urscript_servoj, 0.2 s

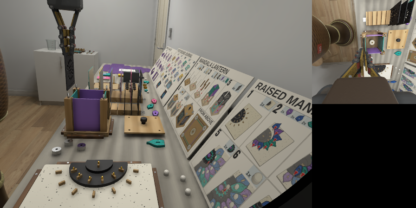R joints -14 1 36 111 0 32 -97, 450 102 278, 0 0 -100, 94 35 0, 2. Torso joints 413. Base. Camera 868 -490 359, -18 92 -34, 97 22 9
servoj([-0.2377, 0.0103, 0.6283, 1.9324, 0.0011, 0.5633, -1.6863])
rq_move(252)
set_torso([0.413])
set_base([0.000, 0.000, 0.0000])

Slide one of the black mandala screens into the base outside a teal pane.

servoj([-0.2386, 0.0206, 0.6385, 1.9313, -0.0038, 0.5428, -1.6902])
rq_move(255)
set_base([0.000, 0.000, -0.0003])
